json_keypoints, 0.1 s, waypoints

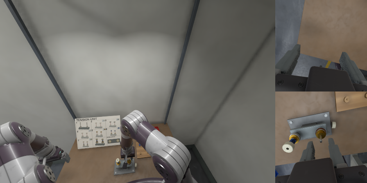R 328 -18 158, 0 -1 -100, -12 -99 1, 34. L 380 429 237, 0 0 -100, 0 -100 0, 94. Base. Camera 29 -18 962, 81 -19 -56, -23 -97 0
{"right": {"points": [328.4, -17.7, 278.5, 331.1, 8.6, 158.3, 324.4, -45.3, 158.6]}, "left": {"points": [380.5, 429.3, 357.3, 380.2, 372.1, 237.4, 380.2, 486.1, 237.2]}, "base": [0.0, 0.0, 0.000]}

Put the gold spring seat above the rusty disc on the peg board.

{"right": {"points": [328.4, -17.7, 278.5, 331.1, 8.6, 158.3, 324.3, -45.3, 158.7]}, "left": {"points": [380.1, 429.5, 357.2, 380.0, 372.3, 237.3, 380.0, 486.3, 237.2]}, "base": [-0.1, 0.1, 0.000]}
